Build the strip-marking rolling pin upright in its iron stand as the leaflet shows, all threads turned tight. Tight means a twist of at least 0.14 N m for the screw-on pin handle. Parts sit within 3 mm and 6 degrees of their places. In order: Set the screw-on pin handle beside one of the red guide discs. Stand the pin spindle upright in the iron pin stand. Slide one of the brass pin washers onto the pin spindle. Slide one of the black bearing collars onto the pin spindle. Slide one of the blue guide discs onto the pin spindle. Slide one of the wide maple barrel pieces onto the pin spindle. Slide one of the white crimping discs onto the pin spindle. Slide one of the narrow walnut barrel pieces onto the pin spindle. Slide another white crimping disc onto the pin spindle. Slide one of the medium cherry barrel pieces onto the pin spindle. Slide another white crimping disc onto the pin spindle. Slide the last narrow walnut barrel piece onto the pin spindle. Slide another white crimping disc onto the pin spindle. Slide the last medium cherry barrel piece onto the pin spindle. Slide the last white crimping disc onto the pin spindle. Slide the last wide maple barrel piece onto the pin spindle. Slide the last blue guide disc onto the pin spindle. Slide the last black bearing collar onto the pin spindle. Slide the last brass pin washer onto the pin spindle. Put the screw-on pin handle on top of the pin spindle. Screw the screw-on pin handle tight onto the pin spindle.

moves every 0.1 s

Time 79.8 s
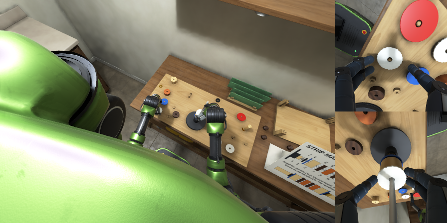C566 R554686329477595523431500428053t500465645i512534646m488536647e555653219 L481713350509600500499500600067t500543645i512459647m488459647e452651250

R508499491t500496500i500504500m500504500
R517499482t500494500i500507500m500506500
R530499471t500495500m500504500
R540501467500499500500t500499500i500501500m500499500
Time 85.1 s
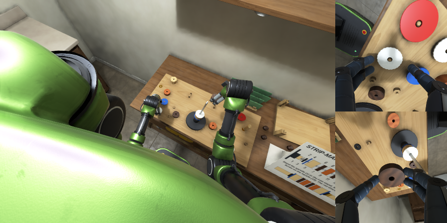C566 R569650340482597519429501429046t500468645i512531647m488532647e558648248 L481713350509600500499500600067t500543645i512459647m488459647e452651249

R471441479500508500500
R464460473
R460481471
R468503477499501501500
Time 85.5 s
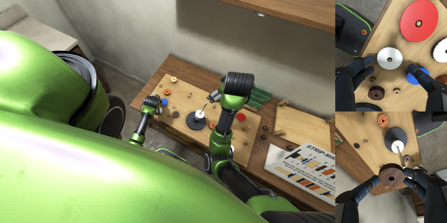C566 R560635333484597520425501434046t500468645i512531647m488532647e555647253 L481713349509600500499500600067t500543645i512459647m488459647e452651249

R481515486
R492515493
hold
R500503499
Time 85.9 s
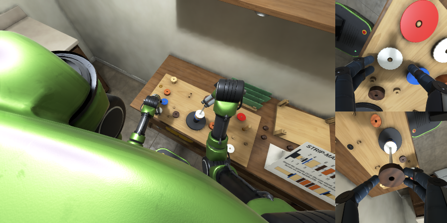C566 R554639329483597520424500435046t500468645i512531647m488532647e553648248 L481713350509600500499500600067t500543645i512459647m488459647e452651249

hold
hold
hold
R499502499 L498505497
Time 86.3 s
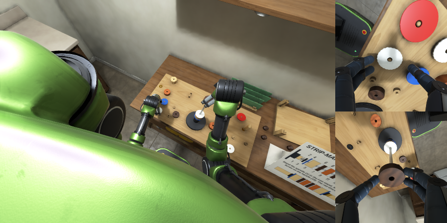C566 R554639329483597520424500435046t500468645i512531647m488532647e553649248 L481713350509600500499500600067t500543645i512459647m488459647e452651249

R499504499 L497510496500499501500
R499507499 L497515496
R500508498 L499515498t500496500i500504500m500504500
R500510498 L500511499t500495500i500505500m500505500
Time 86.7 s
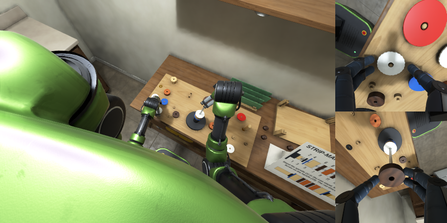C566 R553642329483597519424500435046t500468645i512531647m488532647e553649246 L481718349509600500498500600064t500541645i512460647m488460647e452651249

R500513499 L500507499t500495500i500505500m500505500
R500517499501500500500 Lt500495500i500505500m500505500
R500521498501500501500 Lt500495500i500505500m500505500
R500525498503499502500 Lt500495500i500505500m500505500
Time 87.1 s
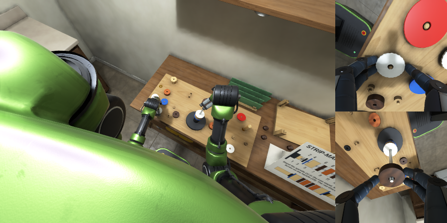C566 R553648329482596520424500435046t500468645i512531647m488532647e554650242 L481719349509600500498500600054t500536645i512465647m488465647e452651249

R501529498504499503500 Lt500499500i500501500m500501500
R501532498504500503500 Lt500496499i500502499m500503499
R501535498503500502500 L500497499t500493499i500505499m500505499
R500540498502500502500 L500486499t500491498i500507499m500507499
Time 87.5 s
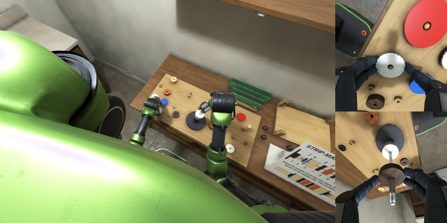C566 R554658329479595523425500434046t500468645i512531647m488532647e554652233 L481719349509600500498500600053t500535645i512466646m488465647e452651249

R500546498 L503473499501501500500
R500551498 L512457496501502500500t500491499i500507499m500508499
R500553498501500500500 L523446492500504500500i500508499
R500548498 L533440489500505500500i500507499
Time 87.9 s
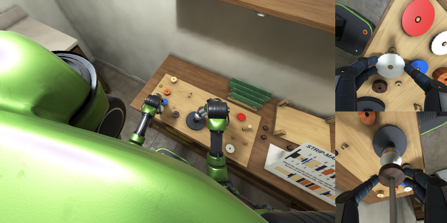C566 R554675329479595524425500434046t500468645i512531647m488532647e555653224 L485706348508600500501499600051t500534645i512467646m488466647e450650249

R500539499t500506499i500494499m500494499 L539440488500506500500
R500525499t500502500i500498500m500498500 L541440487500506500500
R500513499t500499500i500501500m500501500 L542441486499506500500
R500505499t500498500i500502500m500502500 L542440486499506500500
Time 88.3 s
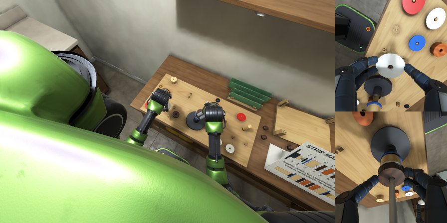C566 R554683329479595524425500434048t500467645i512532647m488533647e555653221 L496689345508600500506499600051t500534645i512467646m488466647e448651254

R501501498t500497500i500504500m500503500 L543441486499506500500
R507499491t500496500i500505500m500504500 L543440486500506500500
R515498482t500494500i500506500m500505500 L543441486500506499500
R526501472i500504500 L542440486499506499500
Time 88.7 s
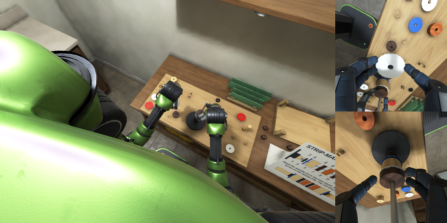C566 R556683326479595524425500434059t500462645i512538647m488537647e555653218 L512667340508600500514499599051t500534645i512467646m488466647e453653265

R535506467500501500500 L542441486499507499500
R542518473500503500500 L544441486499507500500
R545529482500504500500 L546444485500506500500
R546538492500505500500 L551450484500505500500
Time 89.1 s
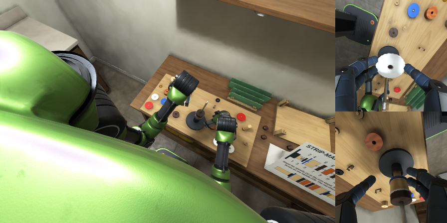C566 R568688319479595525423500436062t500460645i512539647m488539647e554653210 L525651337508600499520499598051t500534645i512467646m488466647e468653279

R544542497500505499500 L555459483500504500500
R537543499500505499500 L560472481499503500500
R529542499500504499500 L561484481
R518537499 L550498483
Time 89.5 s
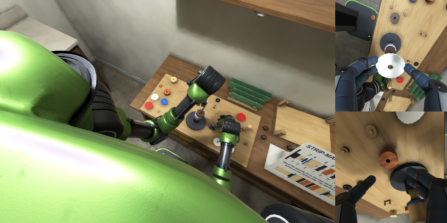C566 R581702318480595526420500440062t500460645i512539647m488539647e552653211 L543640332508600498524500597051t500534645i512467646m488466647e485648286

R509530499 L534507488
R502519500 L517509493
L506506497
R498503500 L501502499
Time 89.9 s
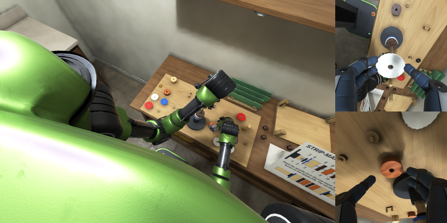C566 R583710318481595526420500441062t500460645i512539647m488539647e552653212 L552642329508600498524500597051t500534645i512467646m488466647e489647286

hold
hold
hold
hold
hold
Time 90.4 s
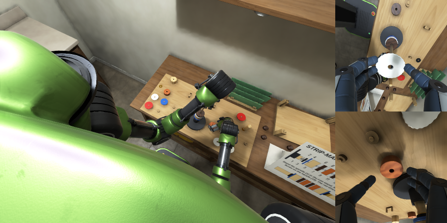C566 R583710318481595526419500441062t500460645i512539647m488539647e552653211 L553642329508600498524500597051t500534645i512467646m488466647e489647286

L498500500
hold
hold
L498499499
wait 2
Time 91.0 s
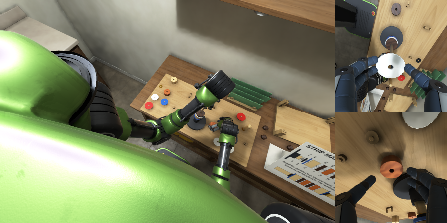C566 R583710318481595526419500441062t500460645i512539647m488539647e552653211 L552642329508600498524500597051t500534645i512467646m488466647e488647286

hold
R499507500 L498502500
R498515500501501501500 L498504501
R498522500 L498507501
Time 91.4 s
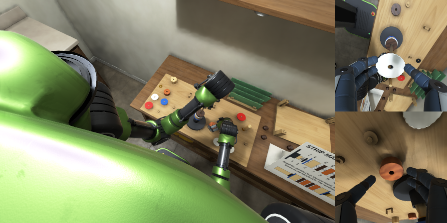C566 R583712318481595526419500441062t500460645i512539647m488539647e553653212 L552643329508600498524500597051t500534645i512467646m488466647e488647286

R498522500t500504500i500496500m500496500 L498508500
R499516500t500505500i500495500m500495500 L498512500
R499509500t500505500i500495500m500495500 L498515499500500499500
Rt500505500i500495500m500495500 L498517500500500497500
